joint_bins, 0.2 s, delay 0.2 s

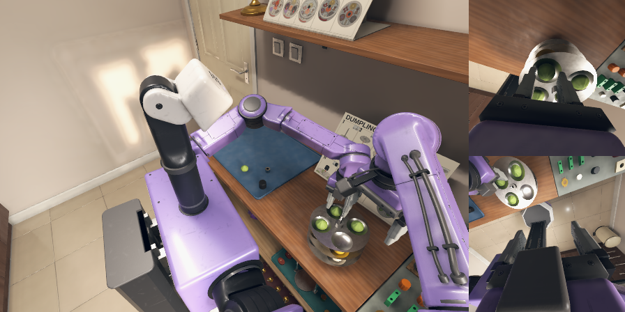R joints 152 54 67 112 0 -131 103, 370 -209 397, 0 0 -100, 0 -100 0, 94. L joints 110 6 70 79 92 94 57, 484 -46 163, -11 -3 -99, 34 -94 -1, 43. Torso joints 766. Base. Camera 22 -379 863, 27 71 -66, 90 -43 -10

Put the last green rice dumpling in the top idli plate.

128 127 128 128 128 128 128 255 135 157 127 156 129 129 129 126 128 128 128 128
